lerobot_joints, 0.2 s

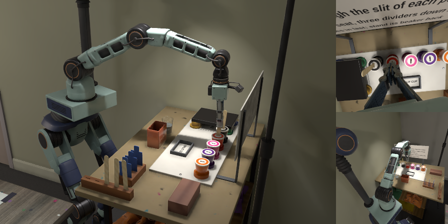R joints -18 55 5 50 -4 70 -3, 668 239 137, 6 3 -100, 42 -91 0, 1. Torso joints 328. Base. Camera 1317 -922 775, -57 71 -41, 77 64 2
{"j1.pos": -18.3, "j2.pos": 55.5, "j3.pos": 5.1, "j4.pos": 50.4, "j5.pos": -4.3, "j6.pos": 70.4, "j7.pos": -2.7, "grip.pos": 0, "t1.pos": 328.0, "forward.pos": 0.0, "left.pos": 0.0, "turn_left.pos": 0.0}

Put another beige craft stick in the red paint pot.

{"j1.pos": -18.3, "j2.pos": 55.7, "j3.pos": 5.1, "j4.pos": 50.9, "j5.pos": -4.3, "j6.pos": 69.6, "j7.pos": -2.7, "grip.pos": 0, "t1.pos": 328.0, "forward.pos": -0.1, "left.pos": 0.0, "turn_left.pos": 0.0}
